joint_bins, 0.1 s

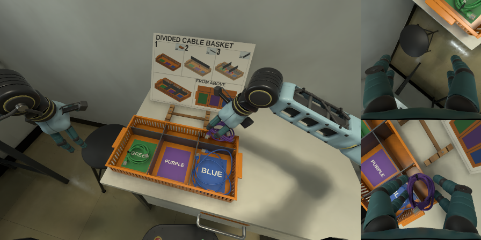R joints 55 51 -57 122 69 -87 109, 448 -133 885, 22 23 -95, 69 -73 -1, 47, tips 19 -32 131, 19 32 131, -19 31 131, -19 -32 131. L joints 84 87 -84 131 -106 82 -114, 420 340 912, 30 9 -95, -88 -35 -31, 112, tips 19 66 131, 19 -66 131, -19 -67 131, -19 66 131. Torso joints 631. Base. Head 0 52. Camera 128 0 1324, 62 0 -79, 0 -100 0

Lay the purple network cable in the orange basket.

129 118 124 130 126 127 125 109 128 128 128 128 128 128 128 128 128 128 128 128 128 128 128 128 128 128 128 255 128 128 128 128 128 128 128 128 128 128 128 128 128 128 128 128 128 128
